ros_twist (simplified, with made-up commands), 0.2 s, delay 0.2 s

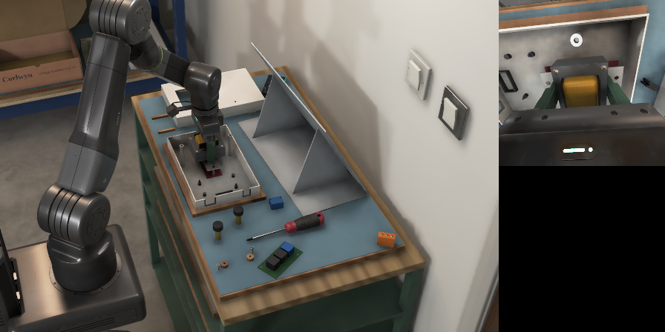R 447 292 68, 0 0 -100, 0 100 0, 70. Base. Camera 19 -1194 1370, 26 70 -66, 94 -34 1

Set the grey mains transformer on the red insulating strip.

twist: {linear: {x: 0.001, y: 0.002, z: -0.026}, angular: {x: 0.00, y: 0.00, z: 0.00}}
gripper: {position: 0.060}
cmd_vel: {linear: {x: 0.000, y: 0.000}, angular: {z: 0.00}}
